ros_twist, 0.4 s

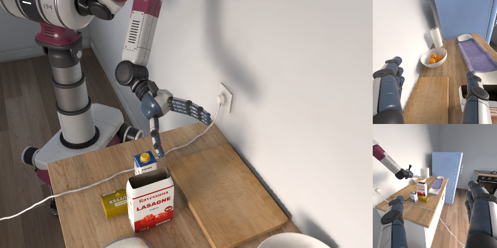R 439 20 1335, 44 89 -7, 89 -44 10, 126, tips 0 -75 145, 23 74 147, 0 74 147, -23 74 147. L 482 698 1199, 47 84 -28, 75 -55 -38, 126, tips 0 76 145, 23 -74 147, 0 -74 147, -23 -74 147. Camera 1122 906 1812, -72 -23 -65, -34 94 5

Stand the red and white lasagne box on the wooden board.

right_twist: {linear: {x: 0.000, y: 0.000, z: 0.000}, angular: {x: 0.00, y: 0.00, z: 0.00}}
right_gripper: {position: 0.126}
right_thumb: {thumb_x: 0.000, thumb_y: 0.000, thumb_z: 0.000}
right_index: {index_x: 0.000, index_y: 0.000, index_z: 0.000}
right_middle: {middle_x: 0.000, middle_y: 0.000, middle_z: 0.000}
right_ring: {ring_x: 0.000, ring_y: 0.000, ring_z: 0.000}
left_twist: {linear: {x: 0.074, y: -0.096, z: -0.129}, angular: {x: -0.94, y: 0.17, z: 0.06}}
left_gripper: {position: 0.126}
left_thumb: {thumb_x: 0.000, thumb_y: 0.000, thumb_z: 0.000}
left_index: {index_x: 0.000, index_y: 0.000, index_z: 0.000}
left_middle: {middle_x: 0.000, middle_y: 0.000, middle_z: 0.000}
left_ring: {ring_x: 0.000, ring_y: 0.000, ring_z: 0.000}
